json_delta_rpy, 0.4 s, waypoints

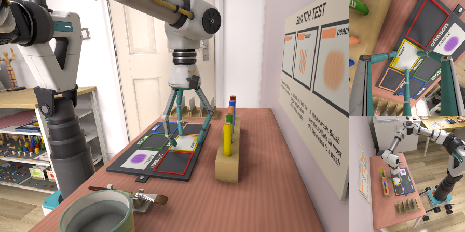R 571 -119 785, -5 0 -100, -100 -3 5, 65, tips 0 -39 200, 34 20 199, -34 20 199. Camera 731 -633 1024, -33 89 -31, 95 32 -7

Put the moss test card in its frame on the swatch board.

{"arm": {"position": {"x": 0.5, "y": 2.8, "z": 4.1}, "rotation": {"roll": 0.1, "pitch": -0.1, "yaw": 0.0}, "grip": 0.36, "thumb": {"thumb_x": 0.0, "thumb_y": 2.9, "thumb_z": 0.0}, "index": {"index_x": -2.5, "index_y": -0.9, "index_z": 0.0}, "middle": {"middle_x": 2.5, "middle_y": -1.4, "middle_z": 0.0}}}
